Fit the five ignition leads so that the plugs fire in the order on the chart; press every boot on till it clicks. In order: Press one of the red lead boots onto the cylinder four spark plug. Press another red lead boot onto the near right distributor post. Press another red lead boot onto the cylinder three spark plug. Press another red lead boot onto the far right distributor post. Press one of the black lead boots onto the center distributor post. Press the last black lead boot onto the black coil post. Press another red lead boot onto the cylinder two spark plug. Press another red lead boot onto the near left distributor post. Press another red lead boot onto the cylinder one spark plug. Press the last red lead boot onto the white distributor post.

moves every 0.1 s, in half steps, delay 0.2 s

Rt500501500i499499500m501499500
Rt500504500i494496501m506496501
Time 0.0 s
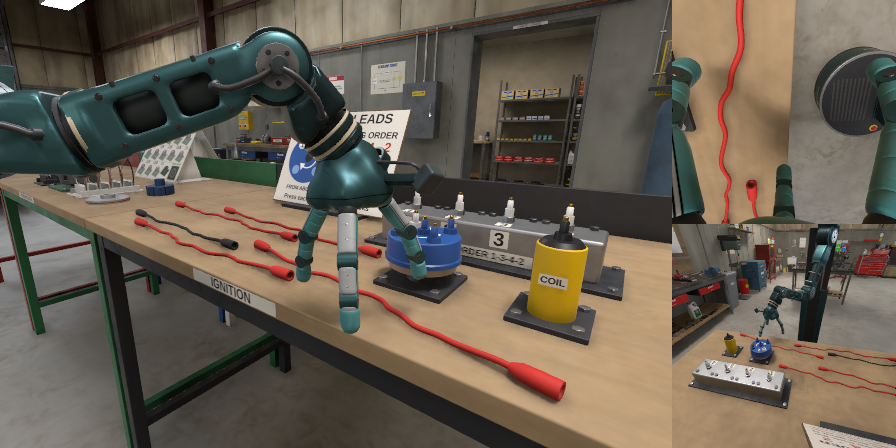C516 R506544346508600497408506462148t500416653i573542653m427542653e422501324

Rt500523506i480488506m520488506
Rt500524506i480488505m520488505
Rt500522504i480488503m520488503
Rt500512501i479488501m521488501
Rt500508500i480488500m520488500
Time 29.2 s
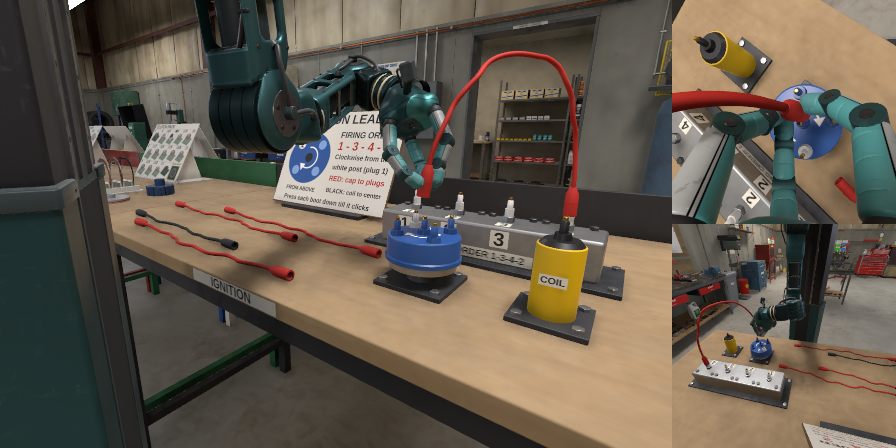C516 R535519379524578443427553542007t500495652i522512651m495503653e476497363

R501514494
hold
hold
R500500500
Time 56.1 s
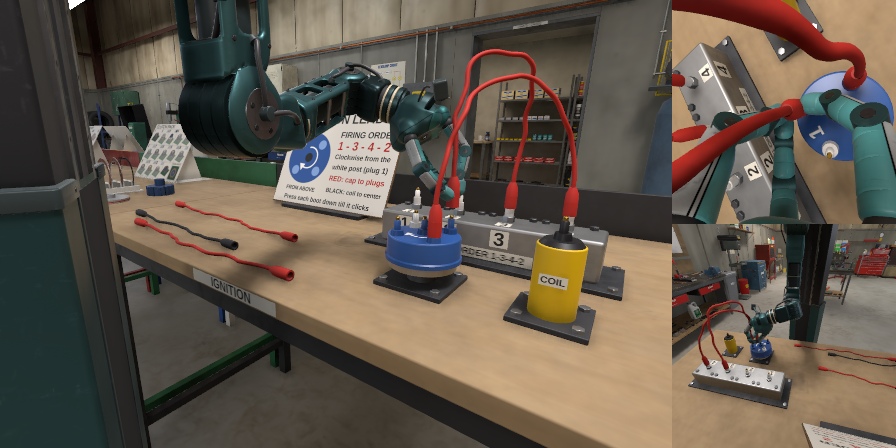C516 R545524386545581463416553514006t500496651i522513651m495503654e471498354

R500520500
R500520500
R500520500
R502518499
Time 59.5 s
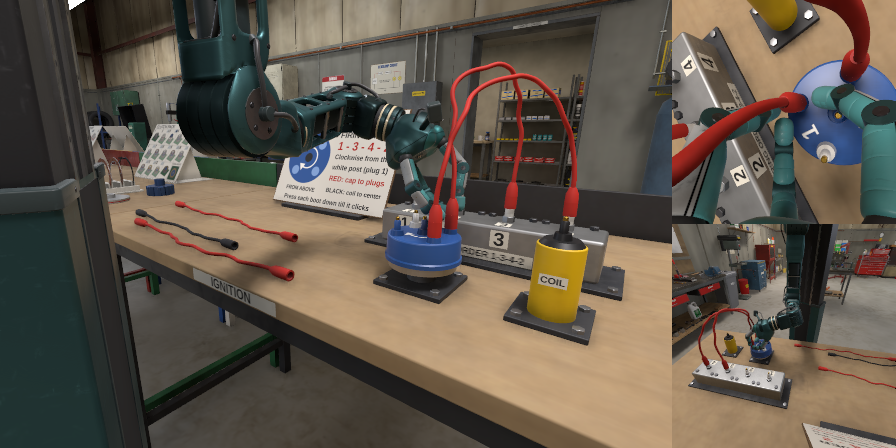C516 R543530388545581463416553514024t500488653i532518653m490506652e471498354

R396488577485484513500
R387496576475472520500
R387506572468464527500
R388522570463458531500
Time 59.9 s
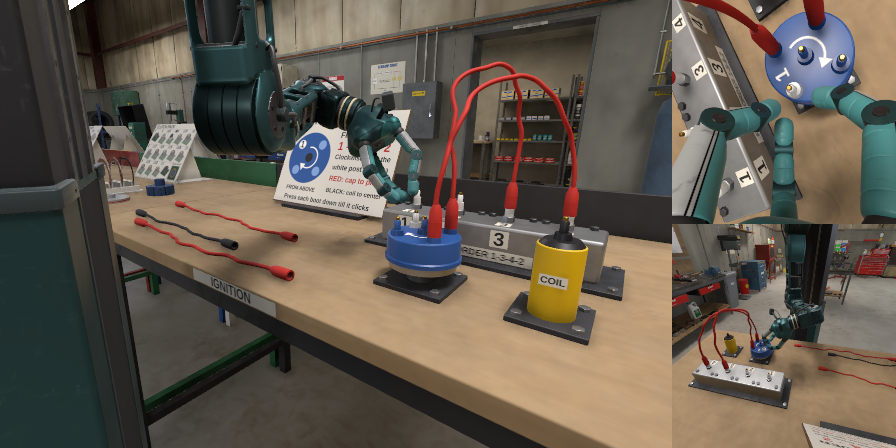C516 R526526402545581462414551506024t500488653i532518653m490506652e472497361

R391536571464456532500
R391542571466454531500
R391542571468454532500
R388534570471452535500
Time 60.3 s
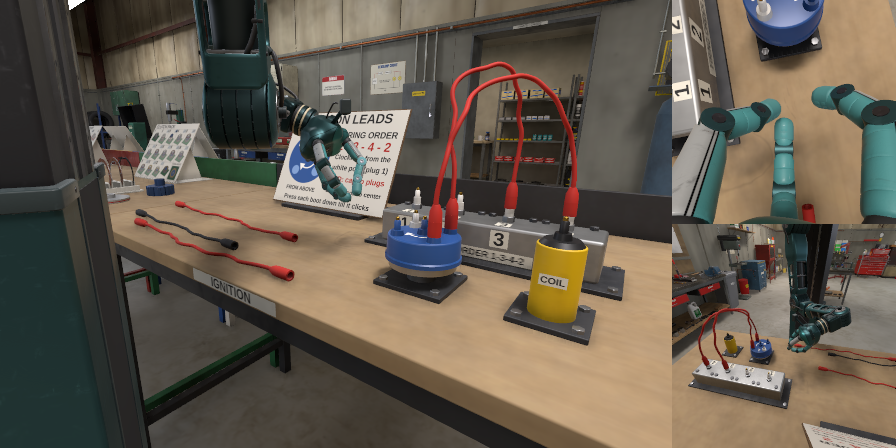C516 R503530416542579454410531471024t500488653i532518653m490506652e469496372

R388524570473452535500
R394524564478456532500
R409530551482462527500
R440534529488476518500
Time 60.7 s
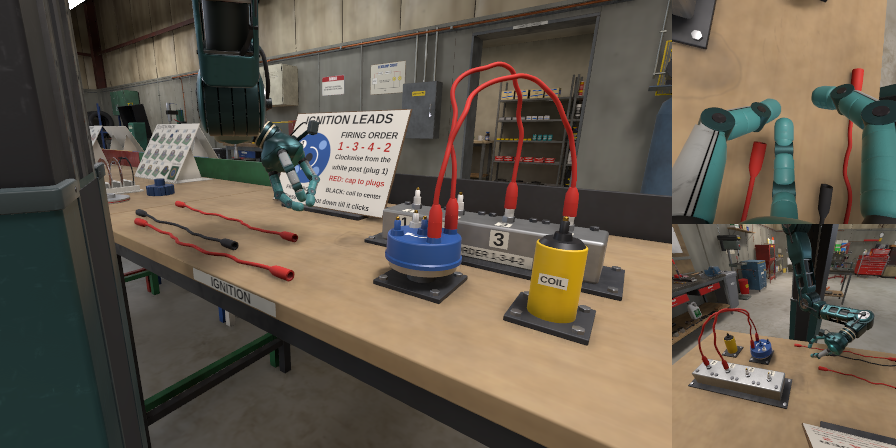C516 R480537430541577451421503439024t500488653i532518653m489506652e462491385

R470532513495488511500
R491520504
R498508501
R500502500501500502500
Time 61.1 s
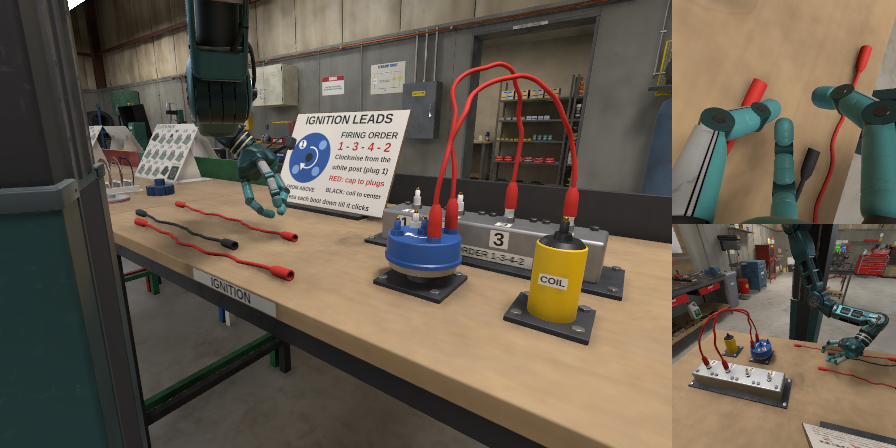C516 R467544438540578451435487425024t500488653i532518653m489506652e456487392

hold
B499500500
B490500500
B475500500
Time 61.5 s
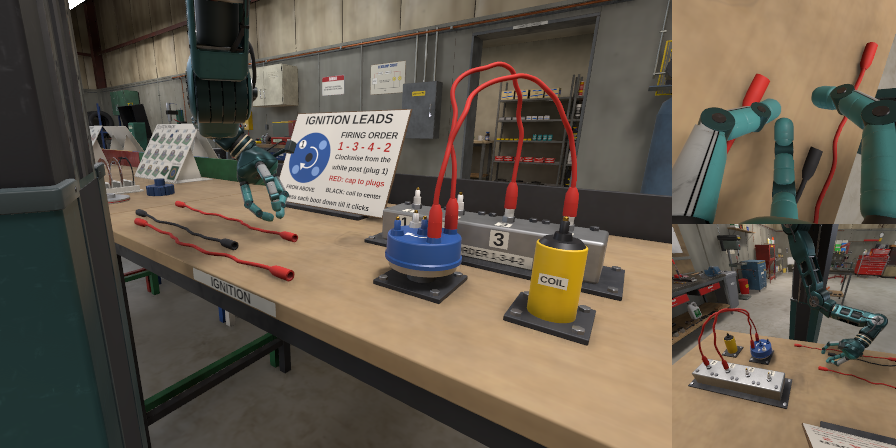C516 R466544438539578452435486425024t500488653i532518653m489506652e456487392

B460500500
B452500500
B451500500
B460500500
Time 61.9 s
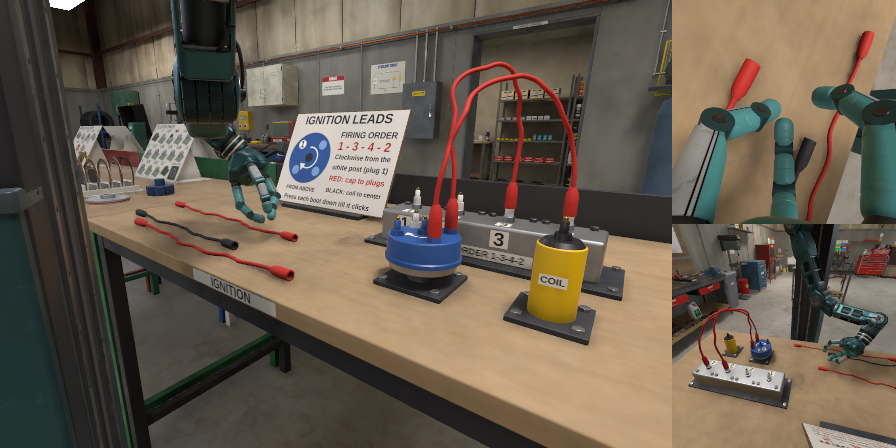C516 R460544435539578451435486425024t500488653i532518653m489506652e449487388

B476500500
hold
hold
hold
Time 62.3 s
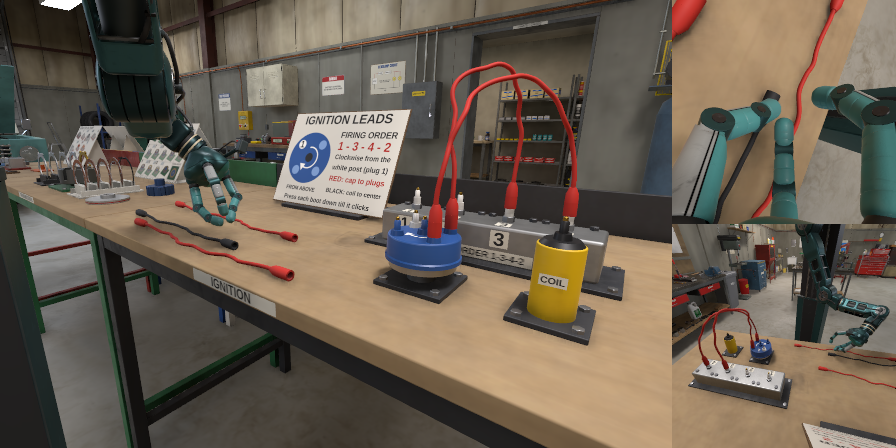C516 R442544426540578452435487425024t500488653i532518653m489506652e434487381

hold
hold
hold
hold
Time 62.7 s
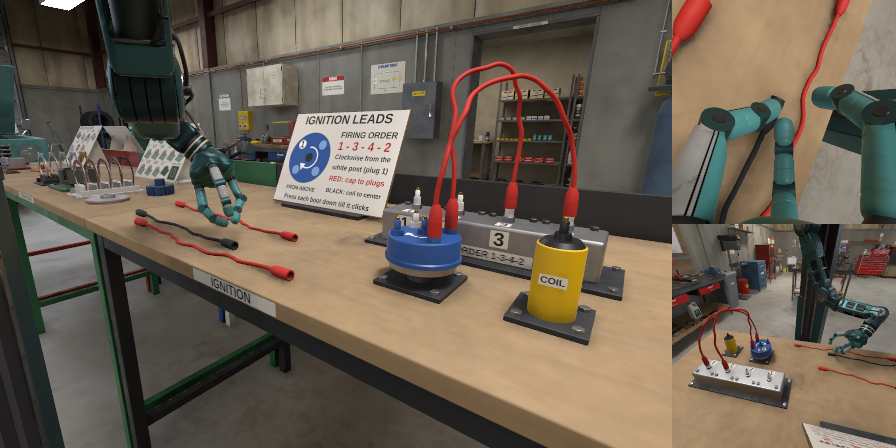C516 R445544427539578451435486425024t500488653i532518653m489506652e434487381

hold
hold
hold
Rt500489500i491495500
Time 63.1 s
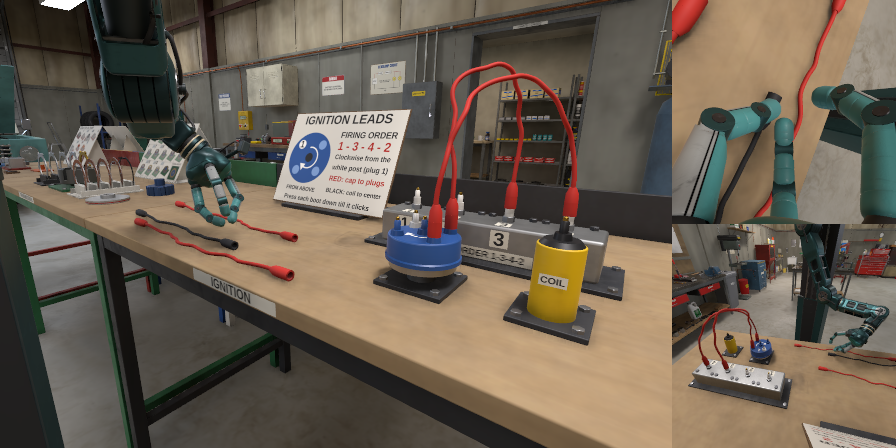C516 R444544427539578452435486425024t500488653i532518653m489506652e434487381

Rt500487498i492495502
Rt500486499i492495502
Rt500484500i491495501
Ri489494499
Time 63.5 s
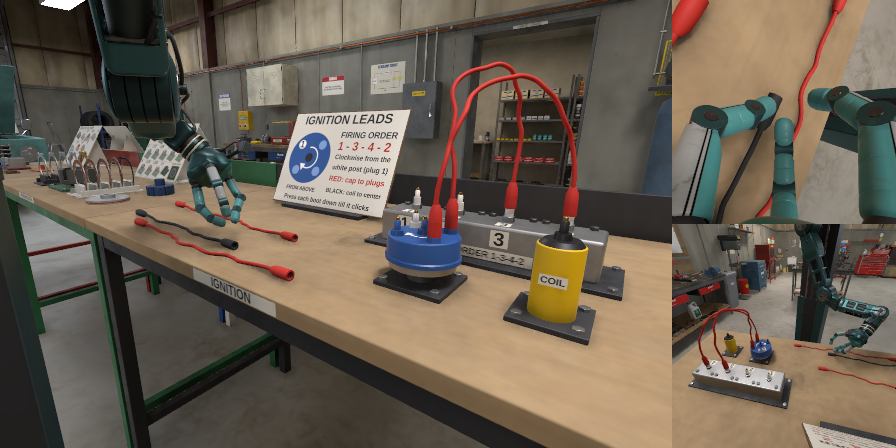C516 R444544427539578452435486425025t500480652i527515653m489506652e434487381

Ri488493498
Rt500497500i491495498
hold
hold
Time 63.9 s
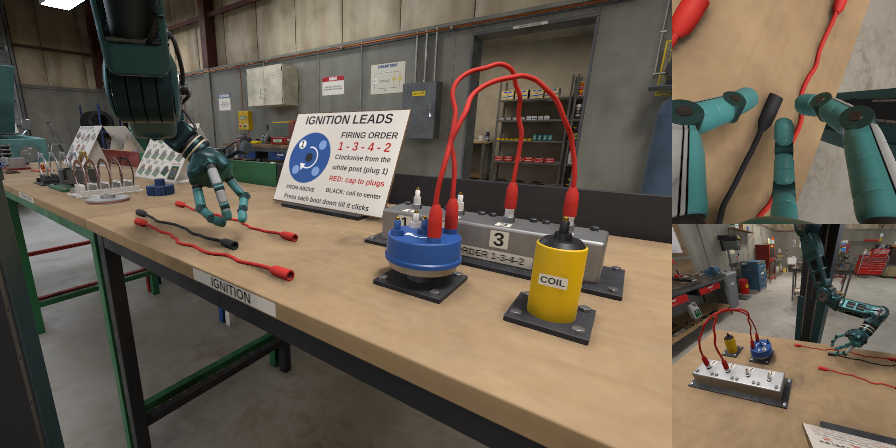C516 R444544427539578452435486425026t500464652i514508653m489506652e434487381

hold
R494514492501500502500
R487530485
R487540482501502502500
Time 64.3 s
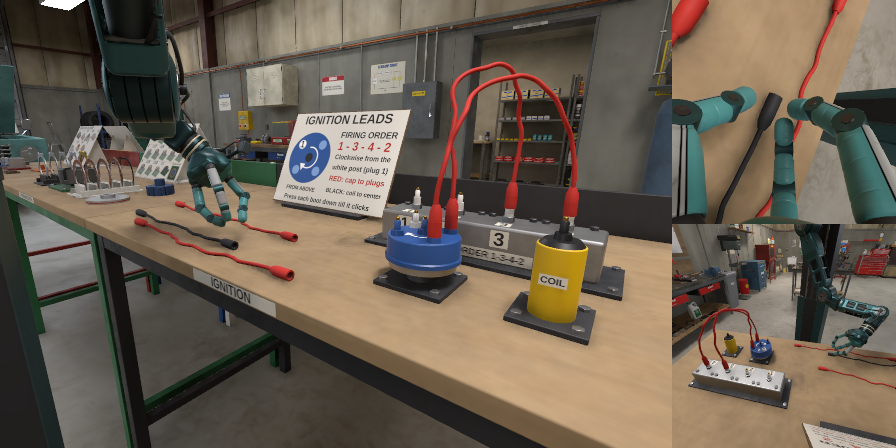C516 R444544427539578452435486425024t500463652i511506652m489506652e434487381

R491538487
R495532493
R497526499
R498518501
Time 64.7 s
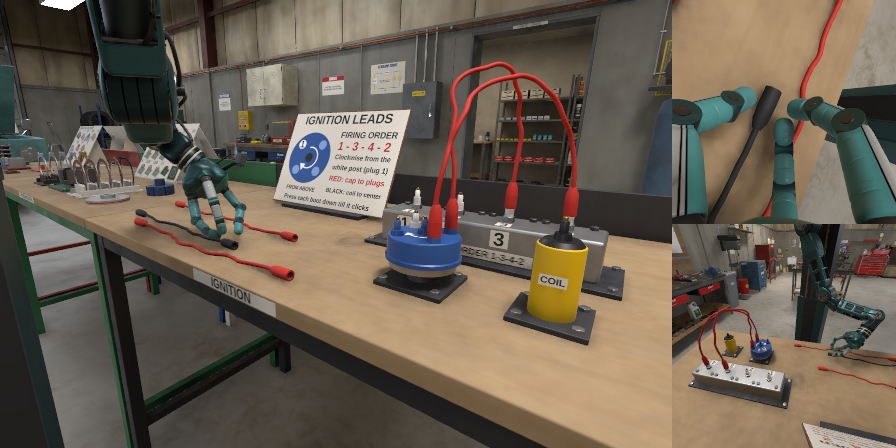C516 R442551424538579452435486426024t500463652i511506652m489506652e433488380

R500512500
R500506500
hold
hold
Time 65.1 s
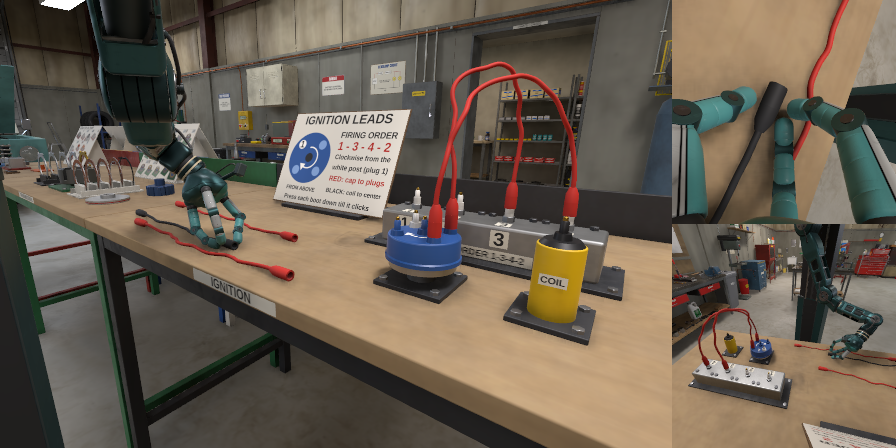C516 R441555424538579452435486426024t500464652i511506652m489506652e433487381

Rt500502500i498499500m502499500
Rt500504500i496498500m504498500
hold
Rt500504500i496497500m504498500
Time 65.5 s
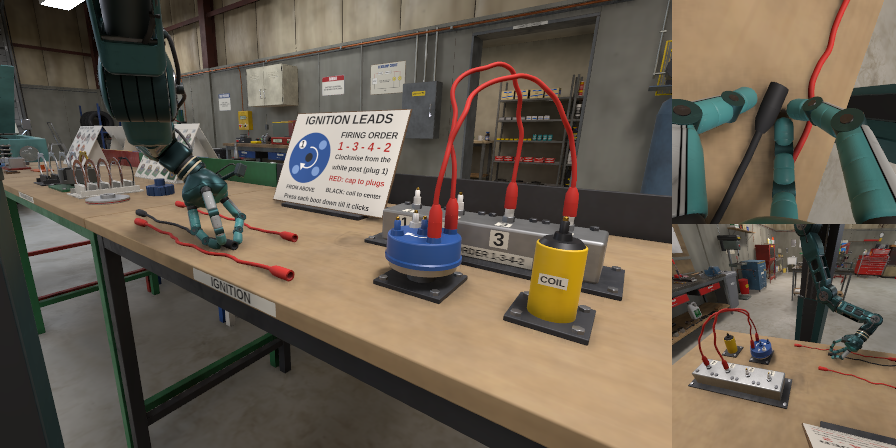C516 R441555424538579452434487426021t500465652i509505652m491505652e433487381

Rt500504501i496497500m504498500
hold
Rt500504500
Rt500506500
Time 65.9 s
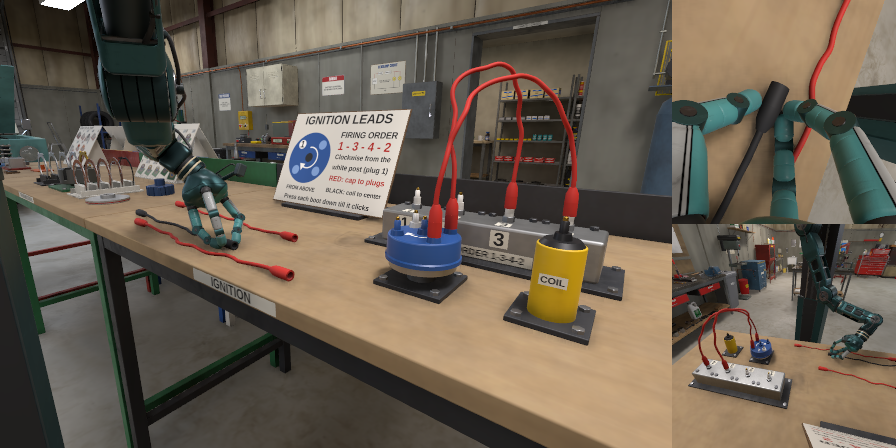C516 R441555424538579452435487426015t500469652i507504653m493504653e433487381

Rt500506500
Rt500503500
Rt500511495i483490489m517490489
Rt500522489i470483475m530483475
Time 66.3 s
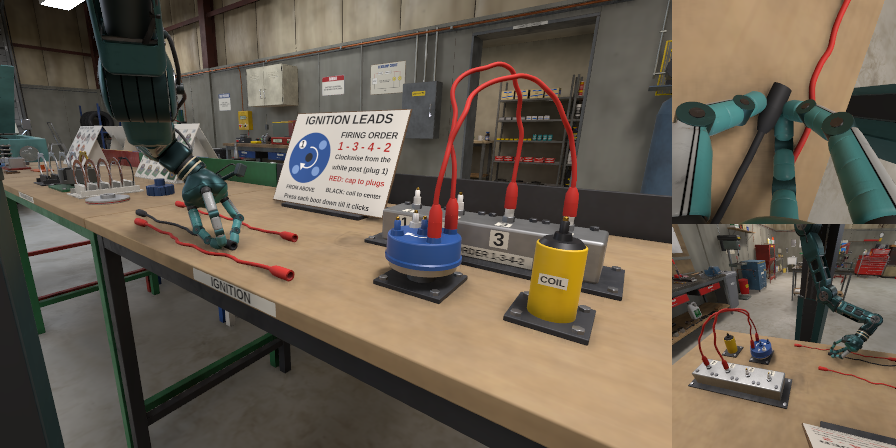C516 R441555424538579452435487426012t500473653i507504654m493504654e433487381

R500500500t500526486i466480469m534480469
R500488500t500521490i474485478m527484477
R501474502503500501500i473485477
R511464502511498495500m528484476
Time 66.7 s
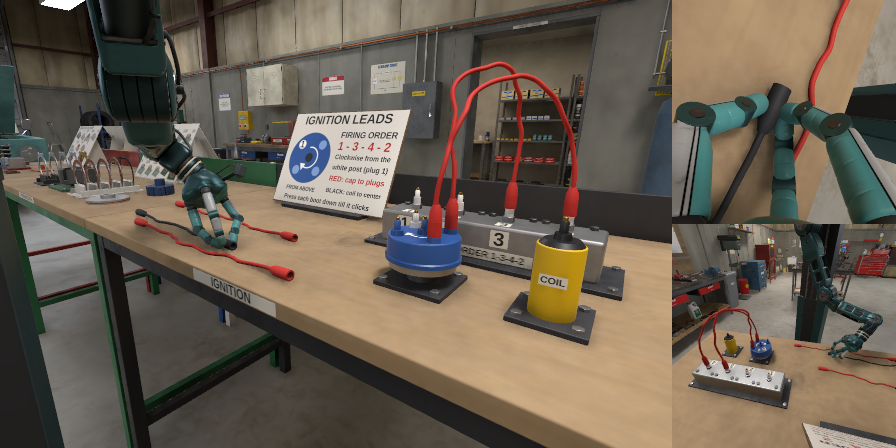C516 R441555424538579452435486426006t500475652i504502652m495503653e433487381

R523462501522496490500
R534476500537494484500t500522490i471484475m530483474
R544494501550492480500t500524487i468482470m533481469
R552502501554490480500t500527485i466480466m536479465
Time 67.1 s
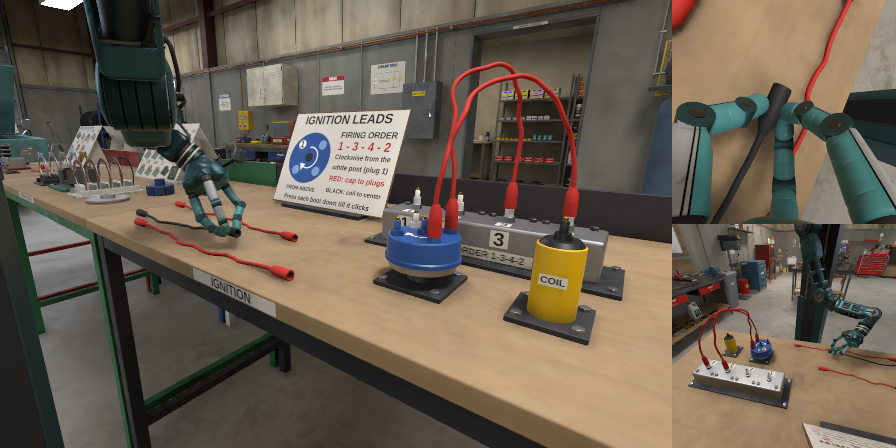C516 R444548425542582462436498424007t500476651i504502652m494503653e435490375

R553500502556490483500t500528484i464479463m537479462
R555492498559494486500
R558486496559496491500m537479463
R562478488559502493500
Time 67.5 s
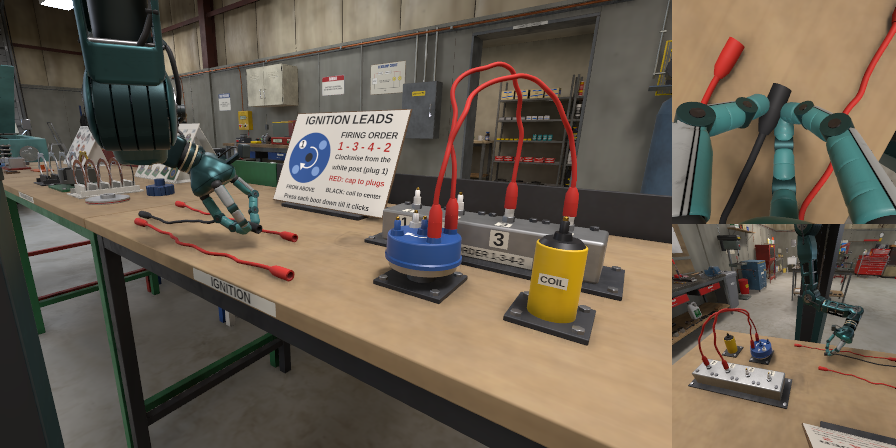C516 R455548426554584497442535426007t500476651i504502652m494503653e441496359

R566472483558510499500
R570468478557518504500
R572468474555522508500
R570468471552526508500t500527485
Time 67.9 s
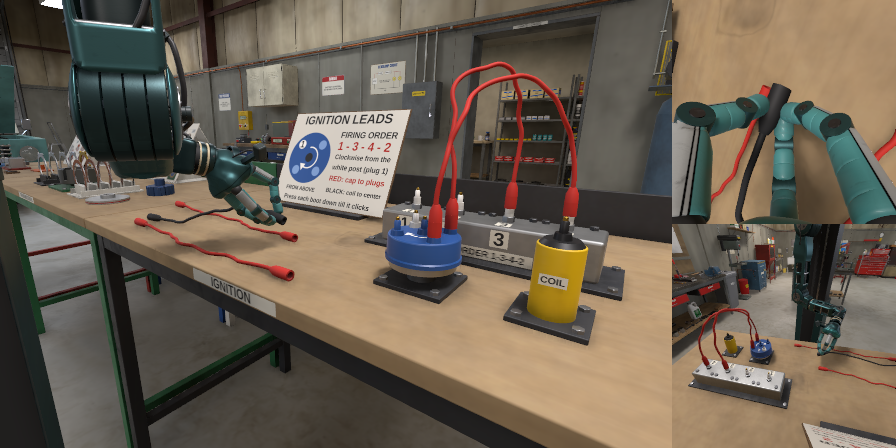C516 R468543425557577529441563449007t500476651i504502652m494503653e450497342

R568468468550530509500
R566468466550534512500
R565468464548536513500t500525487i467481467m535480466
R563470464545538512500t500522489i469482472m532481471
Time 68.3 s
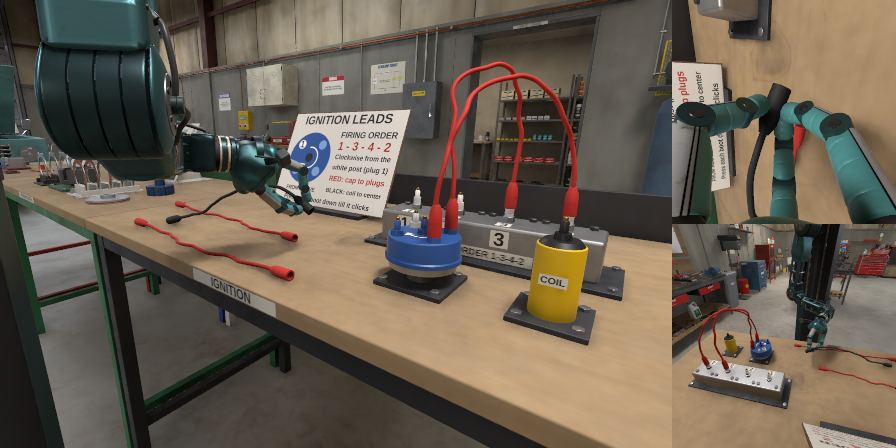C516 R484535418560566545429570492007t500476651i504502652m494503653e453496328

R561470465542540512500t500523488i468482470m533481469
R561472465541542513500t500520491i471483475m530482474
R562472467538546513500t500523488i468482470m533481469
R562474467535548512500t500526486i466480466m536479465
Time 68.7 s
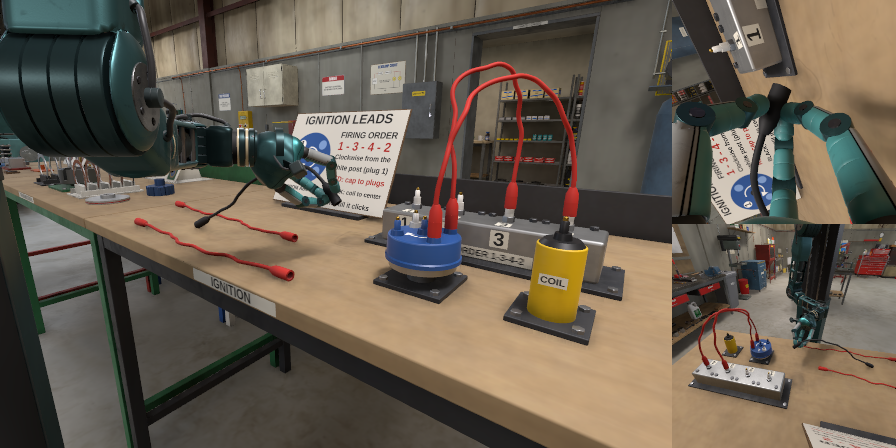C516 R496530412566559548426561527007t500476651i504502652m494503653e451495324

R561474465532550512500t500528485i464479464m537478463
R560474463528550512500
R560474463528552512500
R560476461526552513500
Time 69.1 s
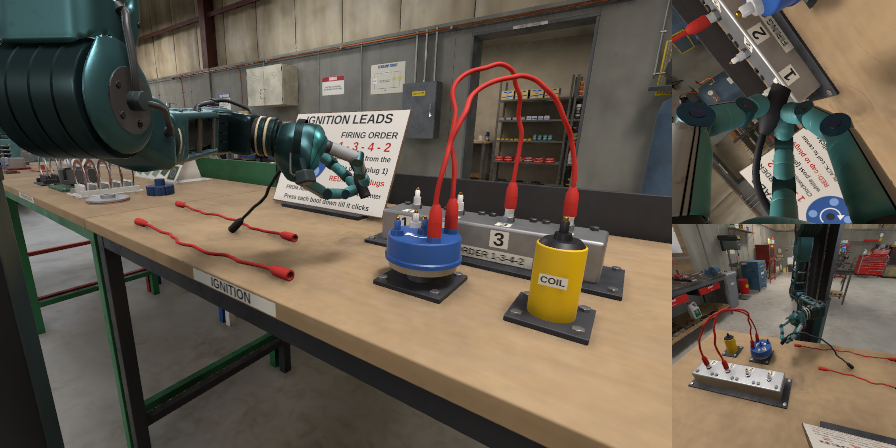C516 R509524404575554538437543564007t500476651i504502652m494503653e447496327

R558478457526552513500
R555480457526554513500
R552484456526552513500
R547492460524548513500
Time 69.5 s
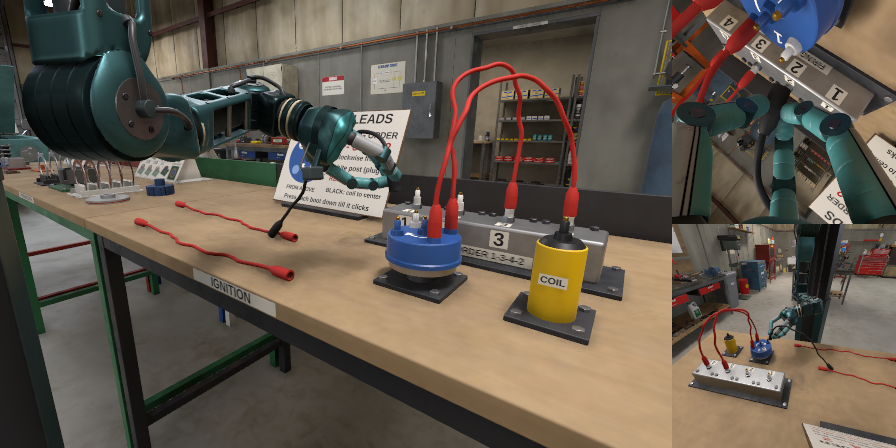C516 R522519394581557517466520592007t500476651i504502652m494503653e447497339

R540504463520542511500
R528516473515528507500
R516522484508516504500t500525487i466481467m535480466
R505516494t500522489i469482472m532481471
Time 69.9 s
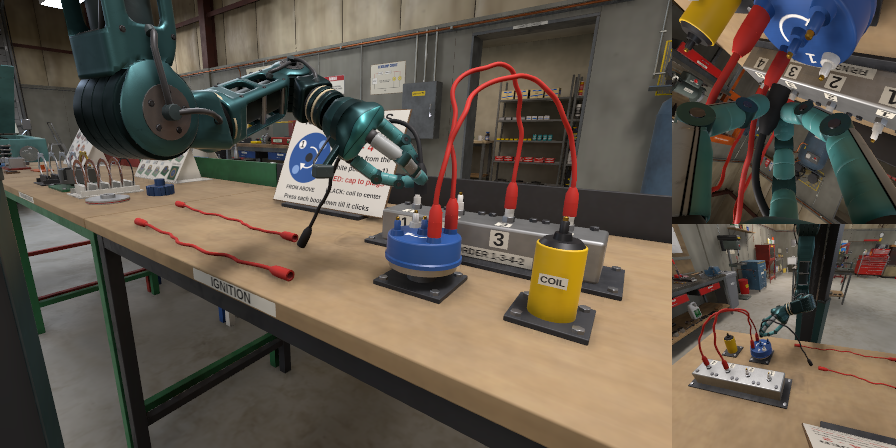C516 R530519386579561503492505600007t500476651i504502652m494503653e450497345

Rt500519492i473484477m529483476
hold
hold
Rt500519491
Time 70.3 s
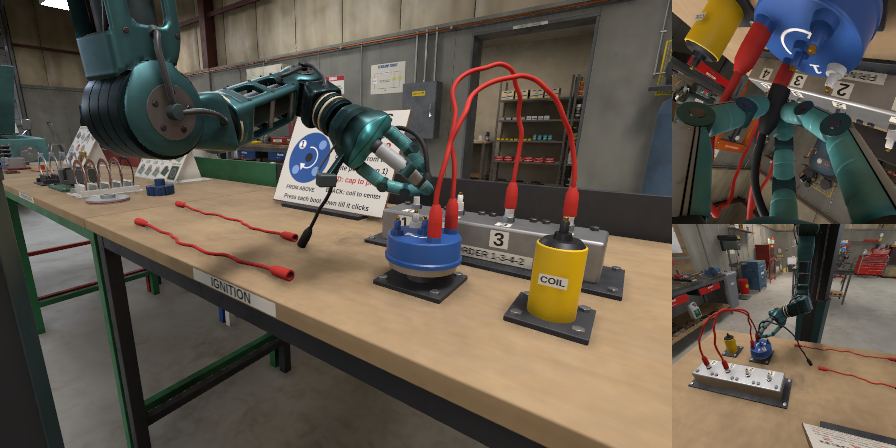C516 R531522385579562501496503600007t500476651i504502653m494503653e451497347

hold
R499502498504502502500
R500504500510508510500
R502506499512510514500
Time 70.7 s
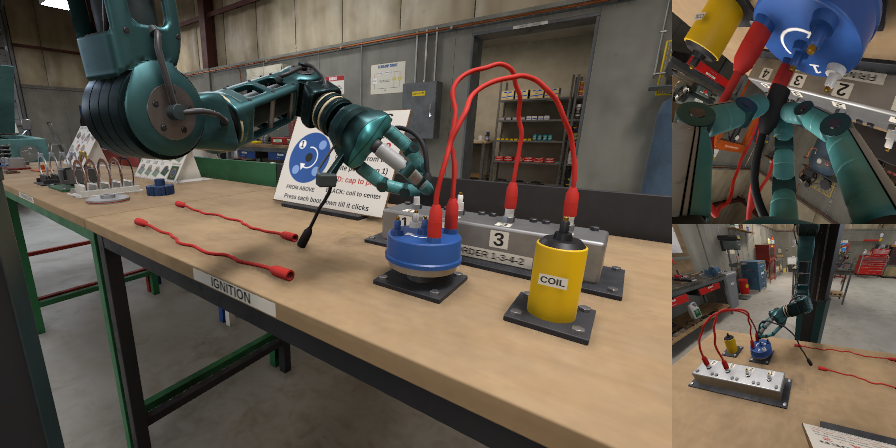C516 R531522385578562501496503600007t500476651i504502653m494503653e451497347

R503506501
R500512500502502503500
R500516500
R499518498
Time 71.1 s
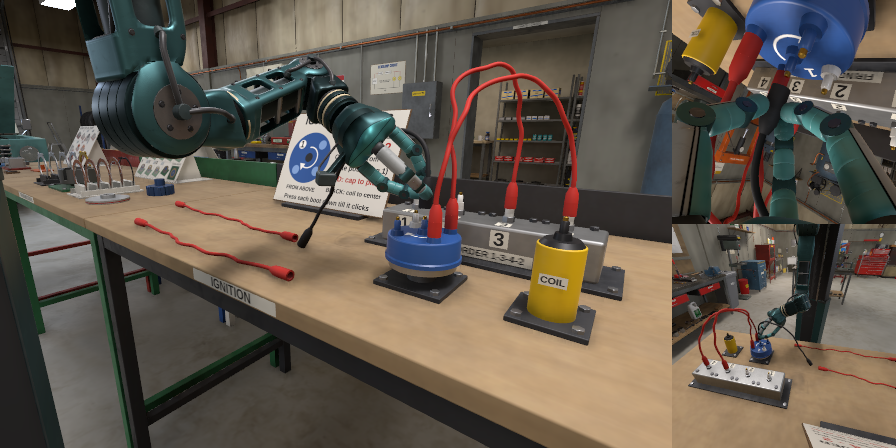C516 R531524385575567501501497600007t500476651i504502653m494503653e452497348

R499520498
R498520501
R499520503
R500520500
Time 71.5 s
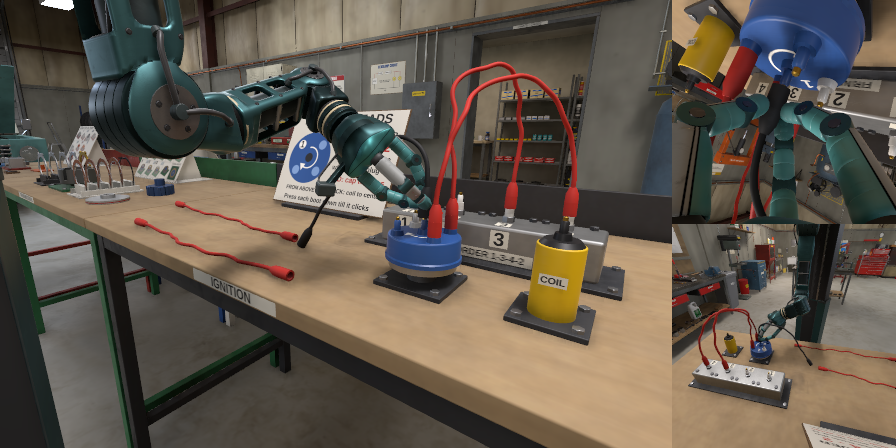C516 R531528385575567501501497600007t500476651i504502653m494503653e452497348

R501520497t500522490i472484475m529483475
R502520499t500524488i469482471m533481470
R503522498499500503500t500527485i466481466m535480465
R503526498t500528484i465480464m537479462
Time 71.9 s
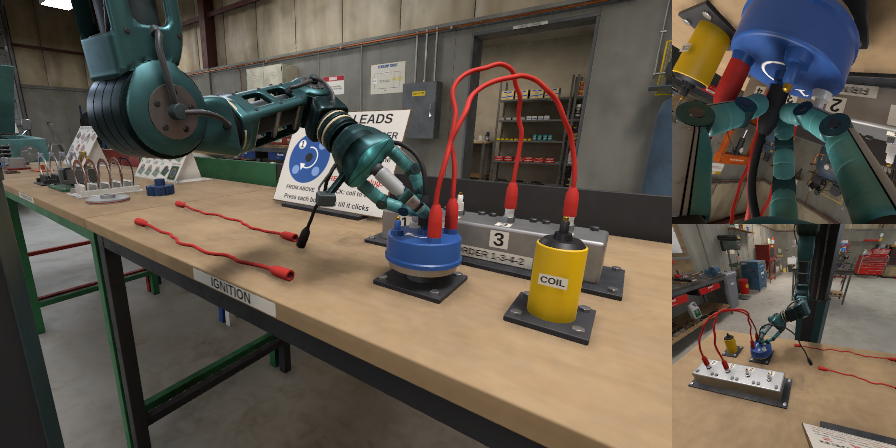C516 R531530385575566502501497600006t500476651i503502652m494503653e451497348

R505526497t500528485m536479463
R505522497
R505522497
R503520498
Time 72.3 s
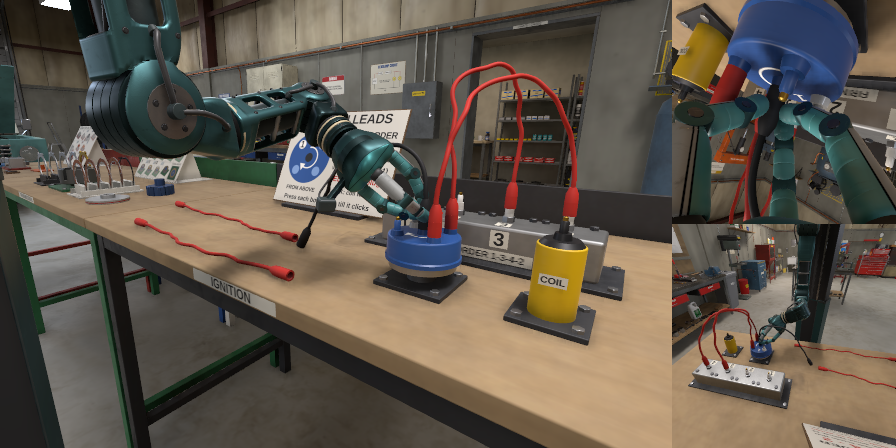C516 R531531385576565502501496600006t500476650i503502652m495503653e452497348

R503514498
R501506497
R501500497
R499496498
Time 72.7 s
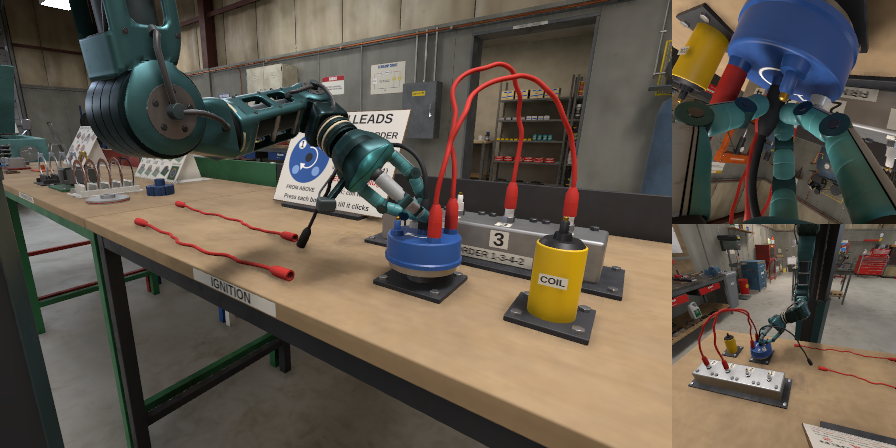C516 R531531385575566502501497600007t500476650i503502652m494503653e452497348

hold
hold
hold
hold
Rt500498499i490494491m513493490
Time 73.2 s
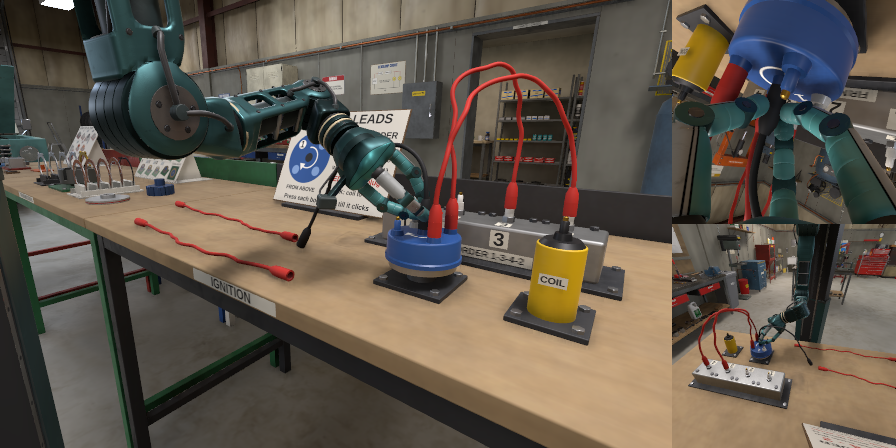C516 R532531385574567502501497600007t500476650i504502652m494503653e452497348

Rt500483499i507504500m495503499
Rt500484498
Rt500482499
Rt500497501
Rt500504503
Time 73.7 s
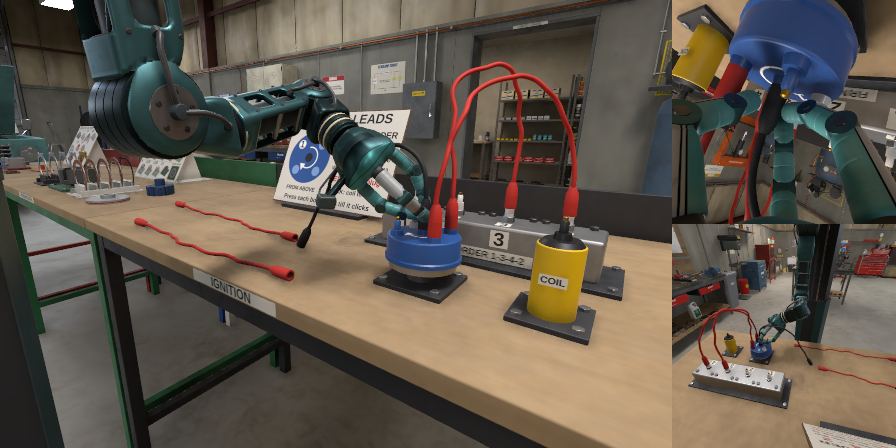C516 R531531385574567501501497600020t500464650i507504651m491505652e452497348

Rt500506504
hold
hold
hold
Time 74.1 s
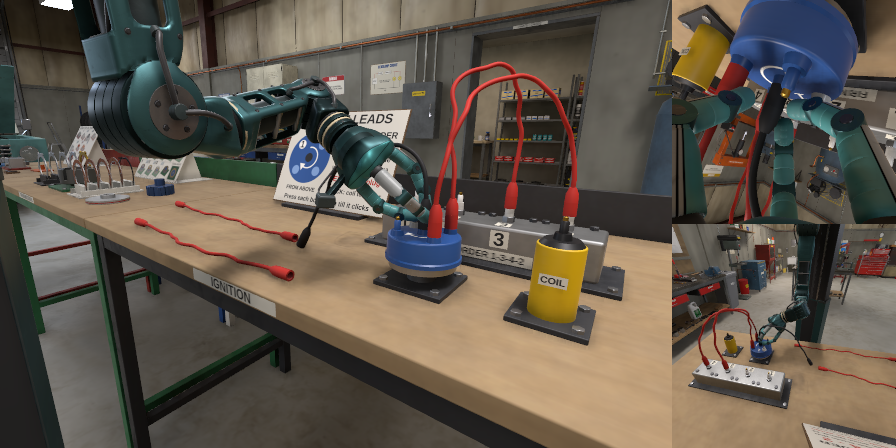C516 R531531385574567501501497600024t500464651i510506652m489506652e452497348

hold
R488490501
R474480501502496499500
R447480498502488499500
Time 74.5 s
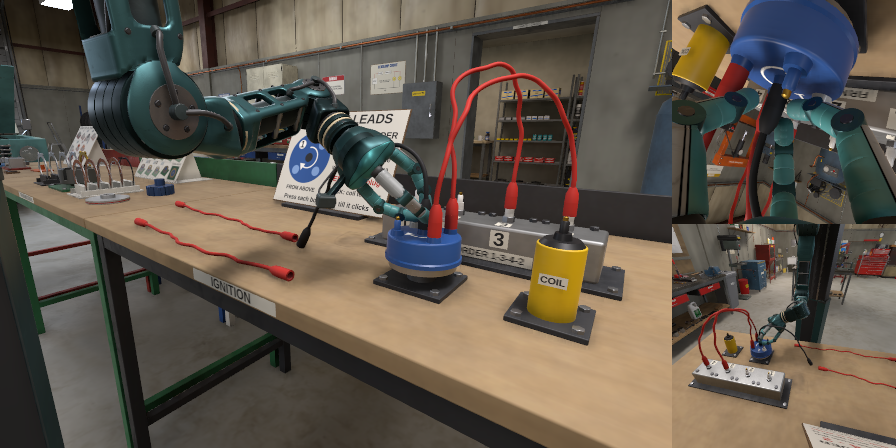C516 R531531385574567501501497600022t500466653i510506652m489506652e452497348

R422494489501482502500
R406524470502480506500
R403552455501480512500
R402564461505476518500
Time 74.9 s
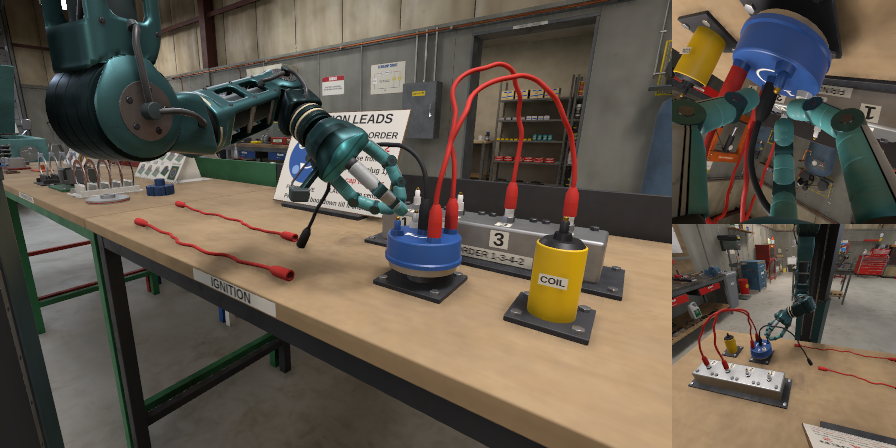C516 R519528384573567509492496600022t500466653i510506652m489506652e447497340

R403560487512474521500
R414538538519474521500
R427516585523476518500
R434498612524476517500
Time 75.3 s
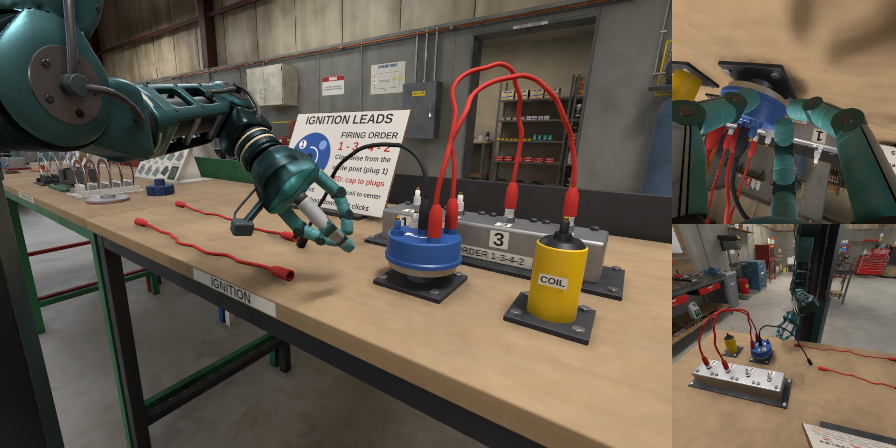C516 R499540379563574524476489597022t500466653i510506652m489506652e442494320

R435492616524478517500
R428494611521482520500
R430500602516488520500
R448500600514498517500
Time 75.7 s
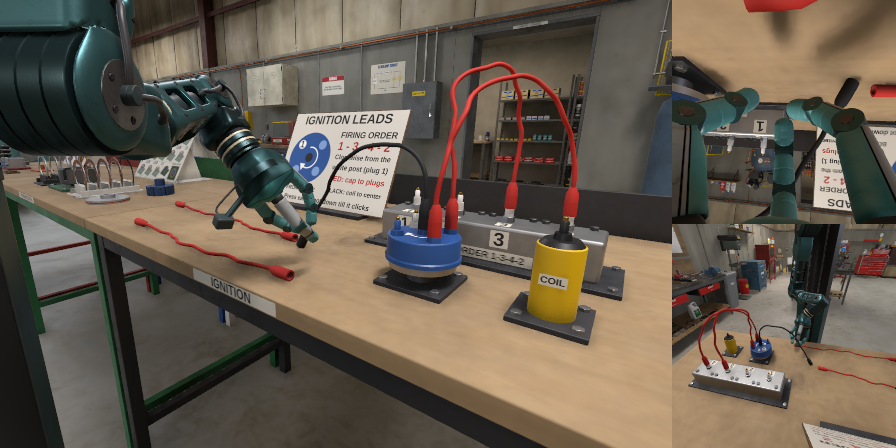C516 R483540404547575546464469588022t500466653i510506652m489506652e449496327

R472502593509504513500
R489514558504506509500
R496524519499506506500
R501518497
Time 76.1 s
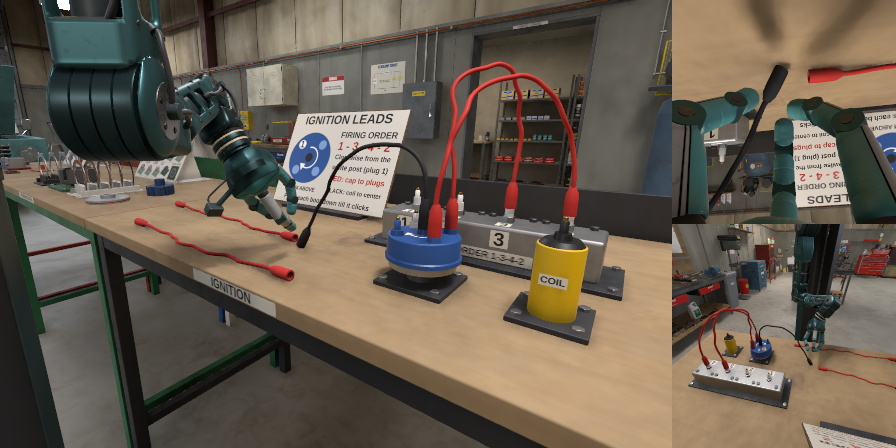C516 R475542421541576551468460586022t500466653i510506652m489506652e449497341

R499506496498500501500
hold
R500500500
R502502503
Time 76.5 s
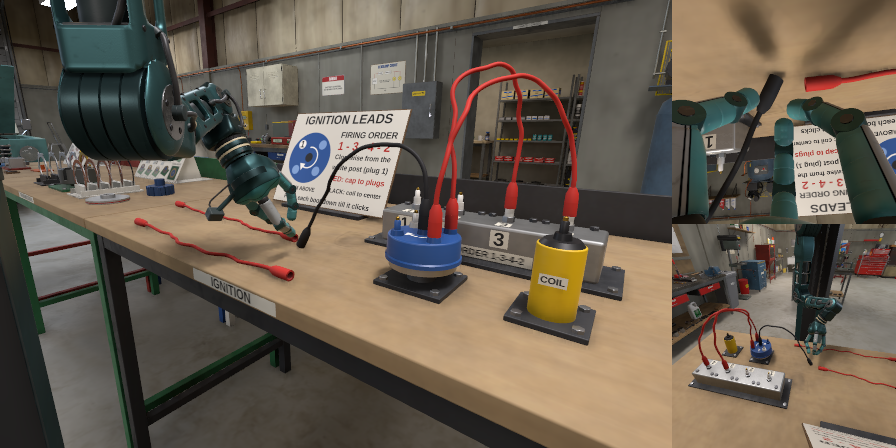C516 R475544421541577550470460587022t500466653i510506652m489506652e449497342

R510510510501504502500
R517518517502508503500
R522522521502508503500
R522524521501506502500
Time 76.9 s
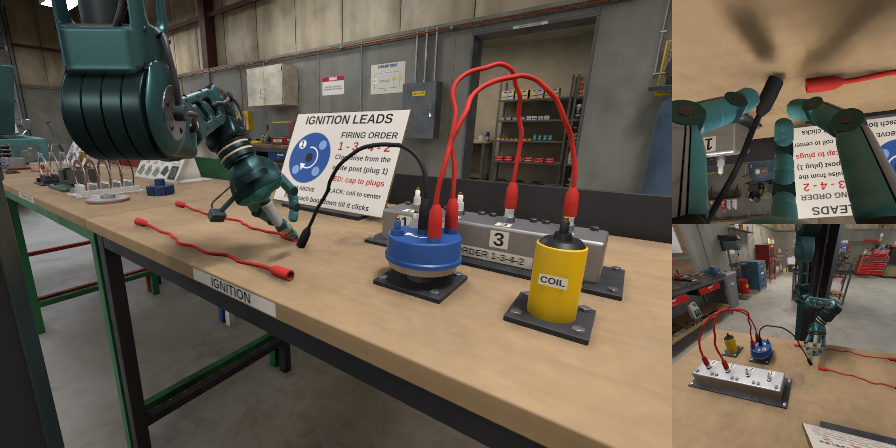C516 R476545422541577549471460587022t500466653i510506652m489506652e449498343

R519522516
R515518511
R512514506
R508508504
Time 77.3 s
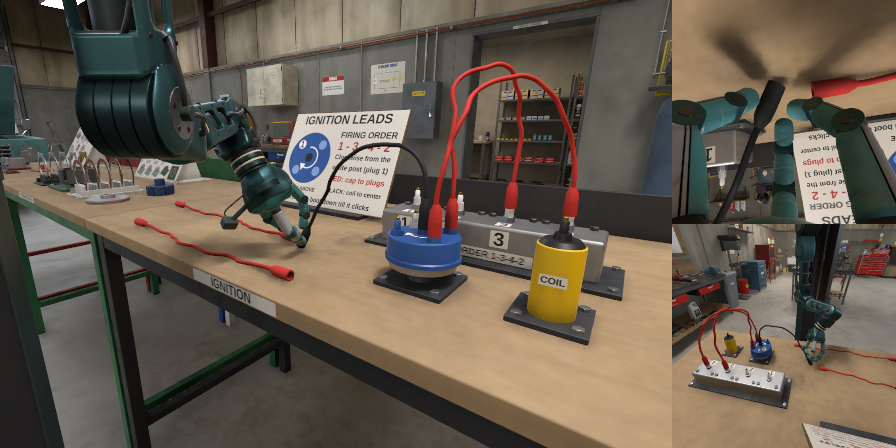C516 R480550426542577548475459588022t500466653i510506652m489506652e449497347

R504504502
hold
hold
hold
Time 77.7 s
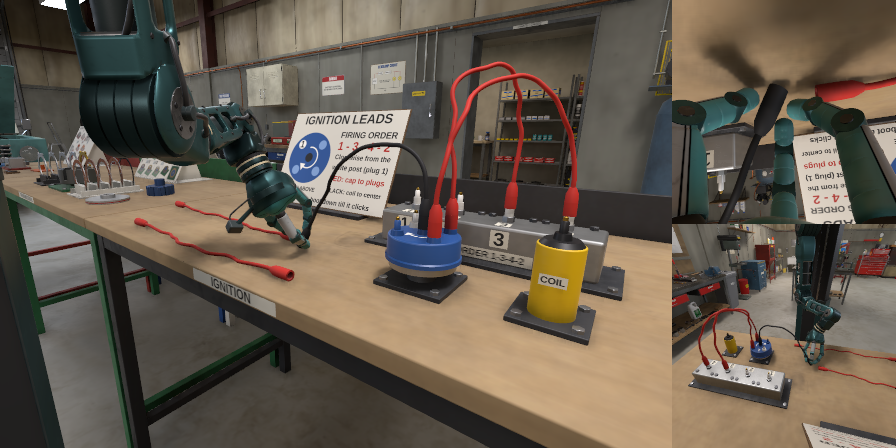C516 R482552427542577548475459588022t500466653i510506652m489506652e449497349

Rt500505500i496498500m504498500
hold
Rt500506500i496498500m504498500
Rt500506500i495497500m505497500
Rt500506500i496498500
Rt500506498i493496496m507496496
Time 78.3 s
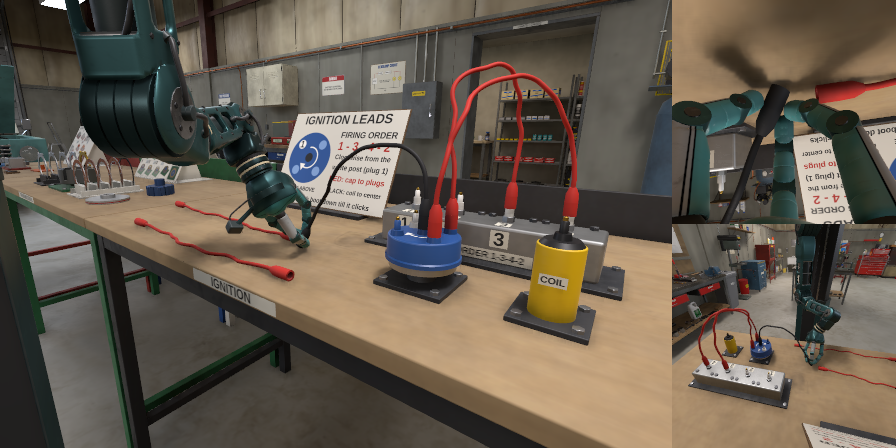C516 R482552427542577548475459588014t500472653i507504653m492505653e449497349

Rt500517492i479488483m521488483
Rt500528485i468481469m532481469
Rt500531483i465480465m535480465
Rt500532482m532481468
